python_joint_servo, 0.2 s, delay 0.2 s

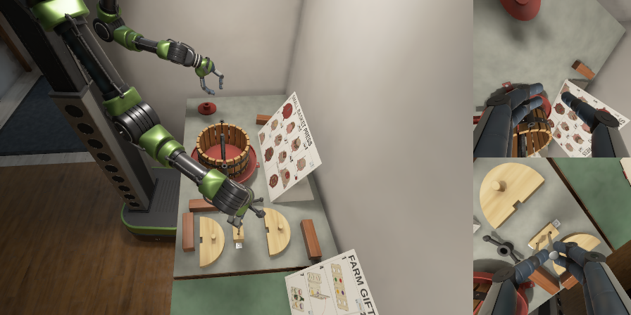R joints 34 21 64 35 -88 83, 523 -461 159, -4 -7 -100, -50 -86 8, 4, tips 0 -12 143, 12 10 146, -12 9 146. L joints -22 -33 121 -48 -41 -109, 393 164 240, 42 -7 -91, 86 36 37, 28, tips 0 23 145, 12 -22 146, -12 -22 146. Torso joints 816. Base. Camera 520 -830 950, -2 63 -78, 100 4 1
right.servo_j([0.600, 0.360, 1.111, 0.613, -1.535, 1.450])
right.gripper.move(0.004)
right.move_thumb(0.000, -0.012, 0.143)
right.move_index(0.012, 0.010, 0.146)
right.move_middle(-0.012, 0.009, 0.146)
left.servo_j([-0.388, -0.571, 2.120, -0.839, -0.723, -1.904])
left.gripper.move(0.028)
left.move_thumb(0.000, 0.023, 0.145)
left.move_index(0.012, -0.022, 0.146)
left.move_middle(-0.012, -0.022, 0.146)
torso.move(0.816)
base.move(0.000, 0.000, 0.000)

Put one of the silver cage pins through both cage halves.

right.servo_j([0.590, 0.325, 1.445, 0.620, -1.760, 1.657])
right.gripper.move(0.000)
right.move_thumb(0.000, 0.016, 0.127)
right.move_index(0.012, -0.015, 0.132)
right.move_middle(-0.012, -0.015, 0.132)
left.move_thumb(0.000, 0.022, 0.145)
